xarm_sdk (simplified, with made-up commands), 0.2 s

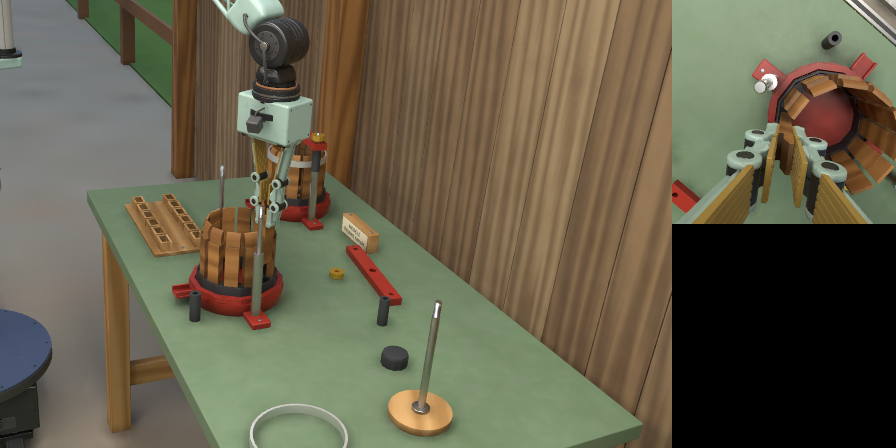R 966 217 211, -1 0 -100, -99 -12 1, 13. Base. Camera 1955 -820 832, -57 72 -40, 76 65 9
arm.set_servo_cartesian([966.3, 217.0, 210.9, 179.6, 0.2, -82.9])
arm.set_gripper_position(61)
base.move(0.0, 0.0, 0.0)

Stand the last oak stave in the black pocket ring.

arm.set_servo_cartesian([965.6, 217.6, 179.0, 180.2, 0.3, -82.8])
arm.set_gripper_position(0)
